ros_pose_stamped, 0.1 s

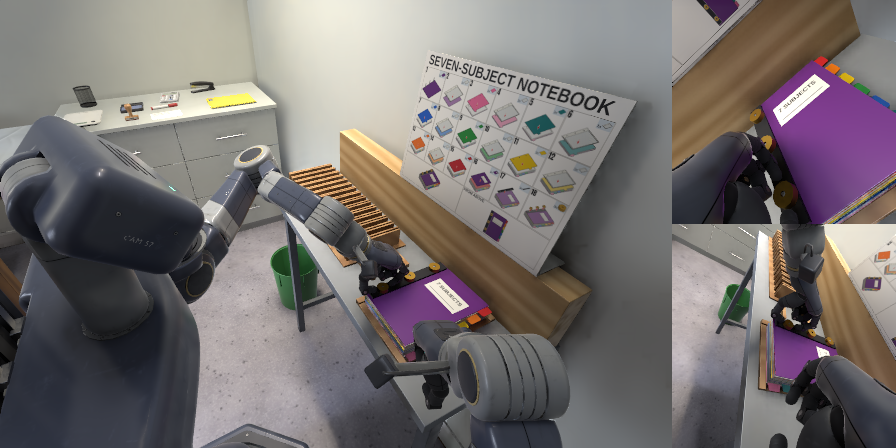R 369 -147 115, 0 0 -100, 46 89 0, 19, tips 17 24 106, 17 70 108, 6 44 74, -10 41 66, -21 39 60. L 454 78 43, 0 0 -100, -100 8 0, 18, tips 17 -24 106, 17 -70 107, 7 -43 74, -10 -41 65, -22 -40 58. Base. Camera 133 -320 594, 37 71 -60, 88 -47 -1
right_pose: {position: {x: 0.3687, y: -0.1471, z: 0.1150}, orientation: {x: 0.237, y: 0.972, z: -0.001, w: 0.002}}
right_gripper: {position: 0.0186}
right_thumb: {thumb_x: 0.0172, thumb_y: 0.0236, thumb_z: 0.1065}
right_index: {index_x: 0.0173, index_y: 0.0704, index_z: 0.1077}
right_middle: {middle_x: 0.0063, middle_y: 0.0438, middle_z: 0.0739}
right_ring: {ring_x: -0.0098, ring_y: 0.0406, ring_z: 0.0659}
right_little: {little_x: -0.0212, little_y: 0.0387, little_z: 0.0597}
left_pose: {position: {x: 0.4537, y: 0.0784, z: 0.0431}, orientation: {x: 0.678, y: -0.736, z: 0.000, w: 0.002}}
left_gripper: {position: 0.0177}
left_thumb: {thumb_x: 0.0169, thumb_y: -0.0239, thumb_z: 0.1064}
left_index: {index_x: 0.0169, index_y: -0.0699, index_z: 0.1074}
left_middle: {middle_x: 0.0066, middle_y: -0.0433, middle_z: 0.0743}
left_ring: {ring_x: -0.0100, ring_y: -0.0409, ring_z: 0.0647}
left_little: {little_x: -0.0220, little_y: -0.0399, little_z: 0.0583}
base: {forward: 0.0000, left: 0.0000, turn_left: 0.000}

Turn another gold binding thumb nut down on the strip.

right_pose: {position: {x: 0.3686, y: -0.1472, z: 0.1147}, orientation: {x: 0.237, y: 0.972, z: -0.001, w: 0.002}}
right_gripper: {position: 0.0184}
right_thumb: {thumb_x: 0.0172, thumb_y: 0.0237, thumb_z: 0.1064}
right_index: {index_x: 0.0172, index_y: 0.0705, index_z: 0.1076}
right_middle: {middle_x: 0.0063, middle_y: 0.0438, middle_z: 0.0740}
right_little: {little_x: -0.0209, little_y: 0.0386, little_z: 0.0597}
left_pose: {position: {x: 0.4526, y: 0.0776, z: 0.0426}, orientation: {x: 0.821, y: -0.571, z: -0.001, w: 0.000}}
left_gripper: {position: 0.0185}
left_thumb: {thumb_x: 0.0168, thumb_y: -0.0238, thumb_z: 0.1064}
left_index: {index_x: 0.0170, index_y: -0.0703, index_z: 0.1071}
left_middle: {middle_x: 0.0066, middle_y: -0.0437, middle_z: 0.0736}
left_ring: {ring_x: -0.0100, ring_y: -0.0410, ring_z: 0.0652}
left_little: {little_x: -0.0210, little_y: -0.0399, little_z: 0.0592}
